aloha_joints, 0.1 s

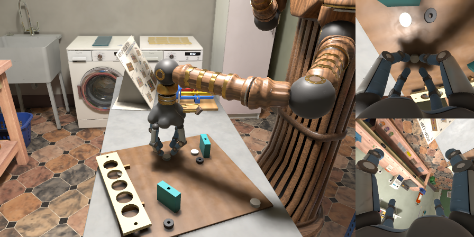R joints -50 115 59 88 -90 -96 -133, 774 -204 614, 57 3 -82, -1 100 3, 195, tips 0 -110 179, 109 0 179, 0 109 179, -109 0 179. L joints 48 81 -91 97 80 -90 -4, 714 263 57, 0 0 -100, -61 80 0, 41, tips 0 30 179, 30 0 179, 0 -31 179, -30 0 179. Torso joints 307. Base. Camera 897 1077 611, -23 -85 -46, -97 25 3
[0.845, 1.406, -1.590, 1.690, 1.399, -1.569, -0.073, 0.21, 0.000, 0.030, 0.179, 0.030, 0.000, 0.179, 0.000, -0.031, 0.179, -0.030, 0.000, 0.179, -0.881, 2.011, 1.028, 1.542, -1.563, -1.675, -2.328, 1.00, 0.000, -0.110, 0.179, 0.109, 0.000, 0.179, 0.000, 0.109, 0.179, -0.109, 0.000, 0.179, 0.307, 0.000, 0.000, 0.000]

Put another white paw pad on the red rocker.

[0.844, 1.391, -1.601, 1.684, 1.384, -1.560, -0.076, 0.21, 0.000, 0.030, 0.179, 0.031, 0.000, 0.179, 0.000, -0.031, 0.179, -0.030, 0.000, 0.179, -0.880, 2.011, 1.029, 1.542, -1.563, -1.675, -2.327, 1.00, 0.000, -0.110, 0.179, 0.109, 0.000, 0.179, 0.000, 0.109, 0.179, -0.109, 0.000, 0.179, 0.306, 0.000, 0.000, 0.000]
